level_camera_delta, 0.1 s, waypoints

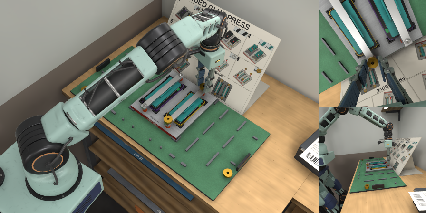R 167 1056 946, 0 100 0, -54 0 84, 29. Base. Camera 1137, 1 78 62, 100 -1 0

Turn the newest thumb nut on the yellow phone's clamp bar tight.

R500500500500580500491 B500500499
